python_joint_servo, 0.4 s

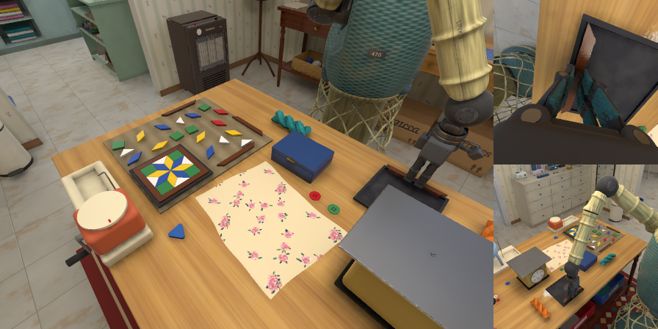R joints 131 -13 41 108 -44 -34 9, 561 195 47, 0 0 -100, 92 -39 0, 17. Torso joints 604. Base. Camera 1185 -66 577, -64 -29 -71, -40 92 -1
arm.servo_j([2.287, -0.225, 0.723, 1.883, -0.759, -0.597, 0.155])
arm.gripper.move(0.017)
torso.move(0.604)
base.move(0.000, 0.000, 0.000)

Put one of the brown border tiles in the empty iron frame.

arm.servo_j([2.284, -0.231, 0.719, 1.880, -0.757, -0.592, 0.162])
arm.gripper.move(0.011)
